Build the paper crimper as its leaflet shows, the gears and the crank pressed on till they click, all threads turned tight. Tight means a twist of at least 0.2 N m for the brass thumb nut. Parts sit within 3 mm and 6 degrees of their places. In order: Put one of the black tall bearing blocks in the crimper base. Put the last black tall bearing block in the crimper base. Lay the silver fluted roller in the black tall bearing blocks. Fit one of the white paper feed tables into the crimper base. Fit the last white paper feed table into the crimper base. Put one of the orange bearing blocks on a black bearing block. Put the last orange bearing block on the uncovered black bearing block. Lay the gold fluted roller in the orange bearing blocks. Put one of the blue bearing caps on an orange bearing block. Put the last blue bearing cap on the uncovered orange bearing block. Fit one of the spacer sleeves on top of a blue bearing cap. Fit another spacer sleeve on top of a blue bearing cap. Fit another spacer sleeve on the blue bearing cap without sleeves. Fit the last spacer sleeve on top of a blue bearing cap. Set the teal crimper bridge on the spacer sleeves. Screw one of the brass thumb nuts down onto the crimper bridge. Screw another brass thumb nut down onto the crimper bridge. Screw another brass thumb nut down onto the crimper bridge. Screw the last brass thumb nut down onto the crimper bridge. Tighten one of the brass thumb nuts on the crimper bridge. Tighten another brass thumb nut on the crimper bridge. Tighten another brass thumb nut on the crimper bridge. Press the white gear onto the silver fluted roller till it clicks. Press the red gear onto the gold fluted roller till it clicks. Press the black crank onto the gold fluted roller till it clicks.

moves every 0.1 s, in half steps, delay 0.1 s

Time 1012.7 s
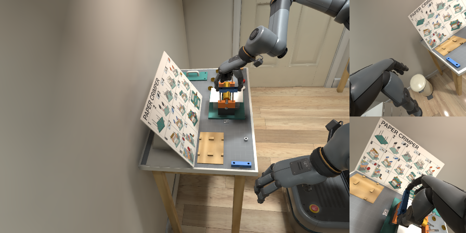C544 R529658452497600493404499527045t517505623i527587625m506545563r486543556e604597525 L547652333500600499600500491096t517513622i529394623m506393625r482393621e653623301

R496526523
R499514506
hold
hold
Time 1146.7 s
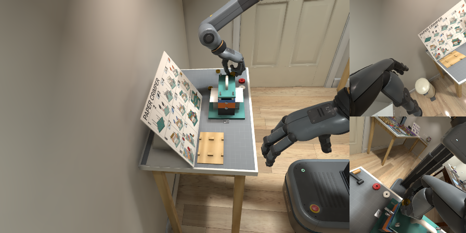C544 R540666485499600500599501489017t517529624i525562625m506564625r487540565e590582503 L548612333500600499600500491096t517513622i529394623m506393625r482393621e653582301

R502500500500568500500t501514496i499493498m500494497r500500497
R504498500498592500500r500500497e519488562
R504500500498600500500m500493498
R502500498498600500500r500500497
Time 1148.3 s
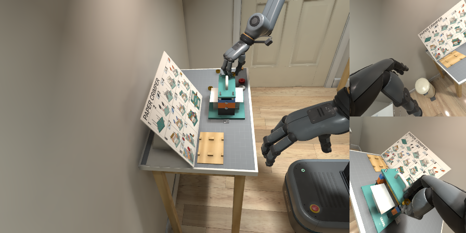C544 R540666484494600497402494482017t516529623i525561625m506564625r487542557e618566541 L548611333500600499600500491096t517513622i529394623m506393625r482393621e653583301

R496500502505598487500
R498500502501598494500e447510454
R498498502502600498500
R500498502502600500500e445518444
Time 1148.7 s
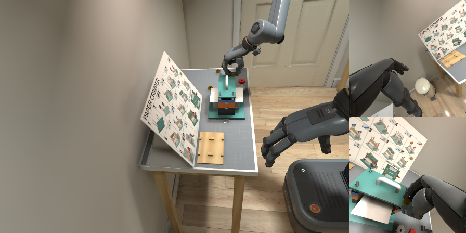C544 R540666484500600499415500553017t516529623i525562625m506564625r487542557e607568533 L548612332500600499600500491096t517513622i529394623m506393625r482393621e653582301

R500498504502598500500
R502498502502570500500e465514456
R502498502502530500500
hold
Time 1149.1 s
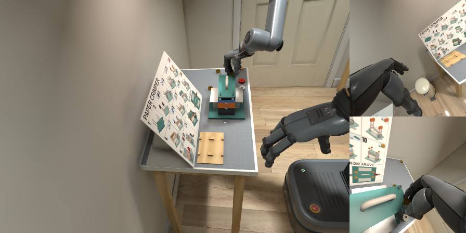C544 R540666484499600500451500587016t517530623i525562625m506564625r487542557e601571525 L547612332500600499600500491096t517513622i529394623m506393625r482393621e653582301

hold
Rt502512497i500494498r500501499
Rt501505499i500497499m500497499
Rt499500500i500501500m500501500r500499500
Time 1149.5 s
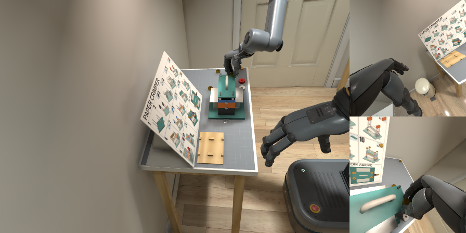C544 R540666484499600500452500588017t517529623i525562625m506564625r486543557e600571524 L548612333500600499600500491096t517513622i529394623m506393625r482393621e653582301

Rt499499500r500499501
Rt499498500i500501500m500502500
Rt500498500i500502500m500502500
Rt500496500i500503500m500504500
Rt500495500i501507500m500504500r500499504
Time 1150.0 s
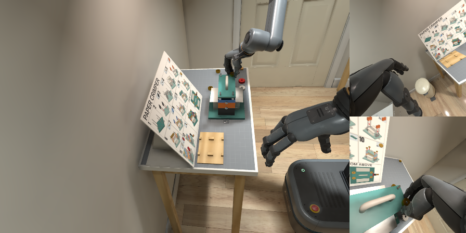C544 R540666484499600500452500588022t517527624i525565625m506566625r487542557e600571524 L548612333500600499600500491096t517513622i529394623m506393625r482393621e653582301

R500500500t500497500i501505500r500499505
Rt500499500r500498506
R500500500500498500500r500499505
R500498500500470500500r500500504
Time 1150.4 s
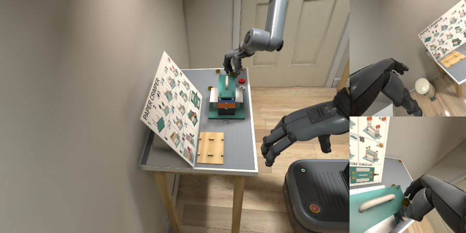C544 R540666484499600500451500587030t517523624i526571625m506570625r487540563e600571524 L548612333500600499600500491096t517513622i529394623m506393625r482393621e653582301

R500496500500432500500
R502496500500408500500e548476555
R504498502500400500500r500500501
R502496500500398502500e556484552
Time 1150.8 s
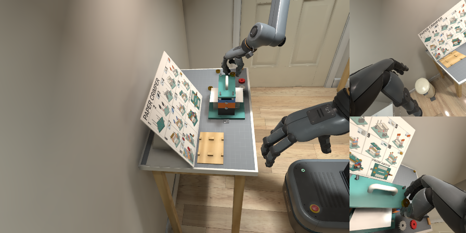C544 R540665484500600500410499544030t517523624i526571625m506570625r487540566e609567534 L548612333500600499600500491096t517513622i529394623m506393625r482393621e653583301

R502496500501398506500
R502494500498400514500
R504494502495400523500
R507494505494400519500
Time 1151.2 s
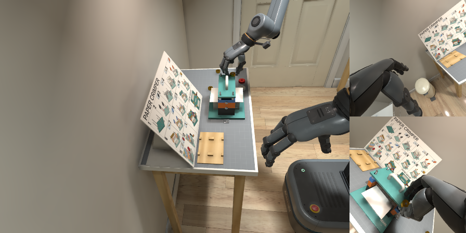C544 R540664484490599497405490472030t517523624i526571625m506570625r487540567e621569544 L548612332500600500600500491096t517513622i529394623m506393625r482393621e653583301

R507500507497398508500
R501500506498398500500e483512492
R496500502498400498500
R496502502504400496500
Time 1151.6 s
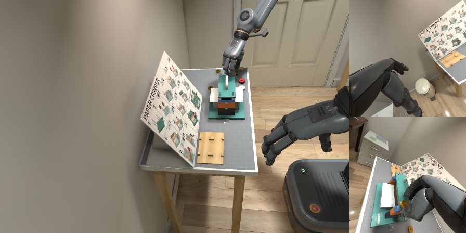C544 R541664485491599490442487420030t517523624i526571625m506570625r487540567e622571545 L548611333500600499600500491096t517513622i529394623m506393625r482393621e653582301

R498504500511400495500
R498504498518400498500e417510425
R498504496518400500500
R498502496514400502500
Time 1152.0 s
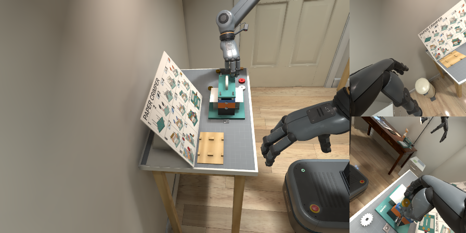C544 R541666485500600497521497402030t517523624i526571625m506570625r487540567e604575530 L548612333500600499600500491096t517513622i529394623m506393625r482393621e653583301

R500500498508398501500
R500498500502400500500
R498498500502400498500
R498502500502400500500
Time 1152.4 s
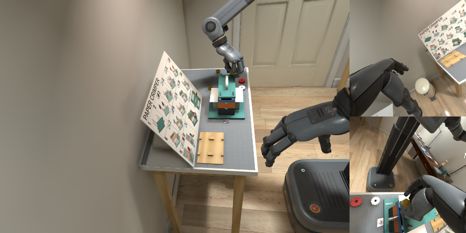C544 R541666485499600500582500442030t517523624i526571625m506570625r487540567e594581513 L548611333500600499600500491096t517513622i529394623m506393625r482393621e653583301

R498504498502400500500
R500502498502428500500
R500500498502468500500
hold
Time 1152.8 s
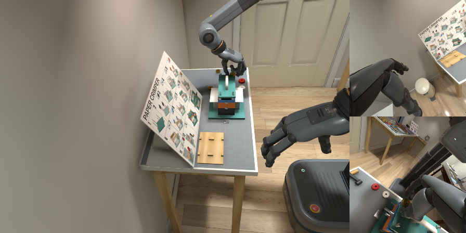C544 R540666485499600500599501489030t517523624i526571625m506570625r487540567e590582503 L548612332500600499600500491096t517513622i529394623m506393625r482393621e653583301

hold
Rt500502500i500498500m500498500
Rt500506500i499494500m500495500
Ri499494500m500495500
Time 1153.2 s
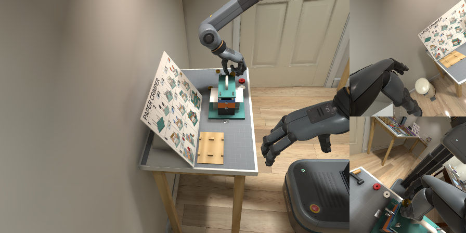C544 R540666485499600500599501489027t517525624i525569625m506568625r487540567e590582503 L548611333500600499600500491096t517513622i529394623m506393625r482393621e653583301

Rt500505500i499493500m500494500
Rt500499500i499493500m500494500
Ri499493500m500494500
Rt500503499i500498499m500499499
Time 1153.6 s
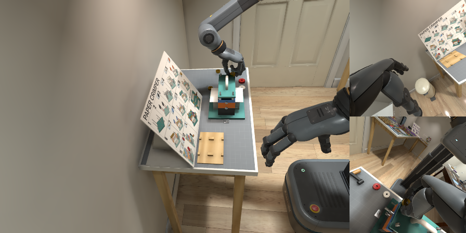C544 R540666485500600500599500489019t517526624i525562625m506563625r487540567e590582503 L548611333500600499600500491096t517513622i529394623m506393625r482393621e653583301

Rt501510498i500497498m500498498r500500499
Rt501515497i500496498m500496498r500500497
Rt501513497m500495498
R500498500500502500500t501510497r500500497
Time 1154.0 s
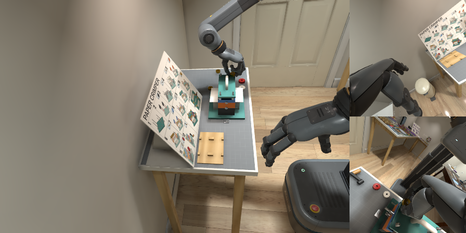C544 R540666485499600501599501489017t517529624i525562625m506563625r487540565e590583503 L548612333500600499600500491096t517513622i529394623m506393625r482393621e653583301

R502498500500530500500t501509498r500500497
R500500500498570500500r500500497
R500500500498592500500r500500497
R500498500498598500500
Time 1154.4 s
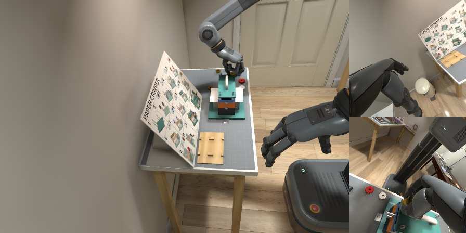C544 R540666485500600500590500457017t517529624i525562625m506563625r487540561e592583508 L548612332500600500600500491096t517513622i529394623m506393625r482393621e653583301

R500498500500600500500t501511497i500494498r500501497
R500500500500600500500t501512497i499493498m500494498
R500500500494600501500t502513496m500493497r500501498e558470582
R500498500488600499500r500501498
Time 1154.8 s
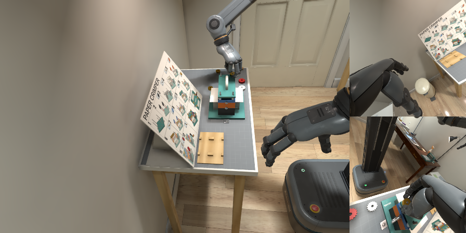C544 R541666485501600501538500407017t516529623i525562625m506563625r487541558e600580524 L548611333500600500600500491096t517513622i529394623m506393625r482393621e653583301

R500498502484600500500
R500500502484600502500r500501499
R500498500489600505500
R500498498496600504500
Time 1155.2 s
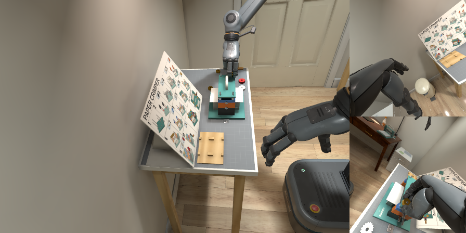C544 R541666485496599491456490411016t516530623i525562625m506563625r486542556e618575543 L548611333500600499600500491096t517513622i529394623m506393625r482393621e653583301

R500498498498598502500
R498498496498598502500
R494498497502600496500e475448473
R492496499505600487500t506513497m500492497e457460461
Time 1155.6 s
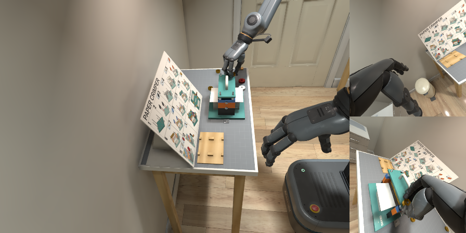C544 R540666484491599494411489455016t514529623i525561625m506563625r486543556e621569544 L548611333500600499600500491096t517513622i529394623m506393625r482393621e653583301

R494498501506600483500e458496466
R496500500504600485500
R498500504501600492500m500493497
R499500506502600498500t504512497i500497499
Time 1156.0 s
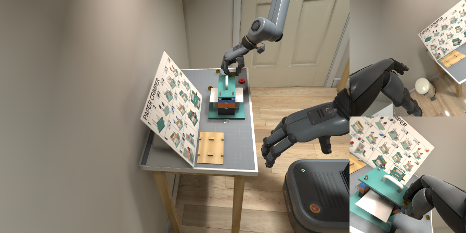C544 R540666483499600499404500527015t517530623i525559624m506564625r486543556e613566537 L548612332500600499600500491096t517513622i529394623m506393625r482393621e653582301

R501502508502602500500t501511497i500497499m500490496e445516442
R503502510502600500500 L500498504
R505502508504572498500
R507502507504532498500m500488495 L502498504
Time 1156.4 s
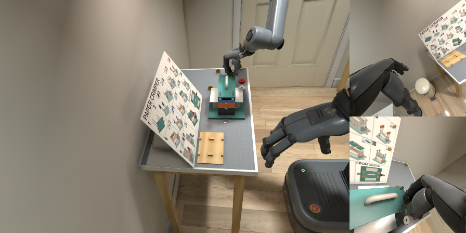C544 R539666484499600499449500586014t517531623i525559624m506565625r486543556e601570524 L547612332500600499600500492096t517513622i529394623m506393625r482393621e653582301

hold
hold
R507504505t501510498m500490497
R506504503t500505499i500498500m500496499 L506498499
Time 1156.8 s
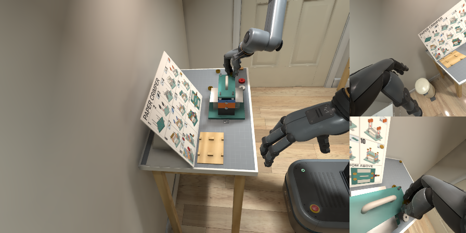C544 R539666484499600500451500587015t518530623i525559624m506564625r486543556e600571524 L547612333500600499600500491096t517513622i529394623m506393625r482393621e653582301

Rt499500500i500500499m500501500
Rt500499500i500501500m500501500
Rt500498500i500501500m500502500 L502496502
Rt500498500i500502500m500502500
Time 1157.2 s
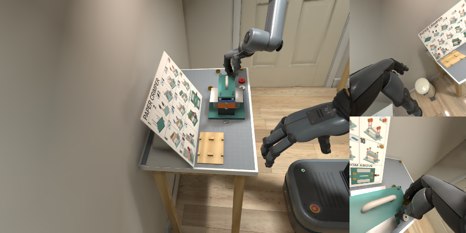C544 R539666484499600500452499588019t518528624i525562625m506566626r486543556e600571524 L548612333500600499600500491096t517513622i529394623m506393625r482393621e653583301

Rt500496500i500503500m500504500
Rt499492499i501510499m500506499r500499504
Rt499491499i501511499r500498506
R498500498t499496500i501509500r500498508
